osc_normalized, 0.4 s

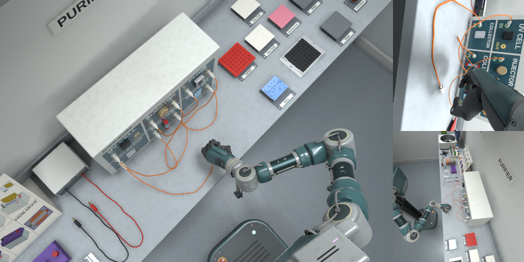R 503 -139 59, 54 -57 -63, 71 70 -3, 14, tips 17 26 106, 17 66 107, 6 43 74, -10 40 66, -22 39 59. Base. Camera 292 161 1483, 20 -19 -96, -65 -76 1

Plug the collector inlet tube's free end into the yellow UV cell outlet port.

[0.034, -0.042, -0.139, 0.016, 0.006, -0.017, 0.70, 0.000, 0.000, 0.000, 0.000, 0.000, 0.000, 0.000, 0.000, 0.000, 0.000, 0.000, 0.000, 0.000, 0.000, 0.000, 0.000, 0.000, 0.000]
